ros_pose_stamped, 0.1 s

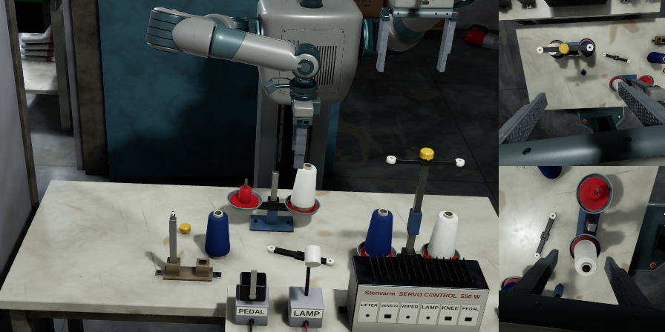R 518 -89 232, 0 0 -100, -100 9 0, 84. L 657 124 538, 0 0 -100, 0 -100 0, 128. Base. Camera 2170 -398 1169, -86 10 -50, 9 100 4
right_pose: {position: {x: 0.5178, y: -0.0894, z: 0.2322}, orientation: {x: 0.673, y: -0.740, z: -0.002, w: 0.001}}
right_gripper: {position: 0.0837}
left_pose: {position: {x: 0.6570, y: 0.1237, z: 0.5379}, orientation: {x: -1.000, y: 0.000, z: 0.001, w: 0.000}}
left_gripper: {position: 0.1280}
base: {forward: 0.0000, left: 0.0000, turn_left: 0.000}

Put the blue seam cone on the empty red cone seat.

right_pose: {position: {x: 0.5444, y: -0.1448, z: 0.2268}, orientation: {x: 0.673, y: -0.740, z: -0.002, w: 0.002}}
left_pose: {position: {x: 0.6572, y: 0.1229, z: 0.5378}, orientation: {x: -1.000, y: 0.000, z: 0.001, w: 0.001}}
